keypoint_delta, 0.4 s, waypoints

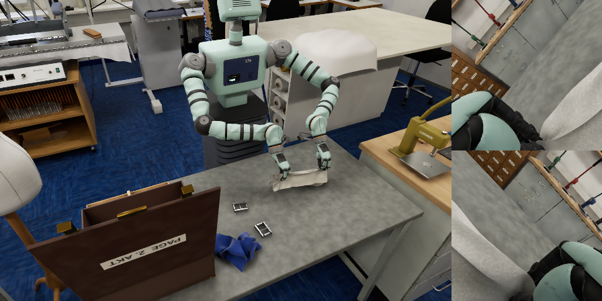R 234 853 919, 3 100 -7, 34 -7 -94, 0, tips 13 29 105, 18 41 105, 4 40 106. L 416 851 976, 3 100 -7, -34 8 94, 0, tips 13 -29 104, 18 -41 105, 3 -41 106. Base. Camera 935, -1 61 80, 100 2 0

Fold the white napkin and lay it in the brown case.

R497450505506499485510494477t506540478i496475484m501485491 L495450516506499478507495479t506463479i497524485m502514492 B500500500
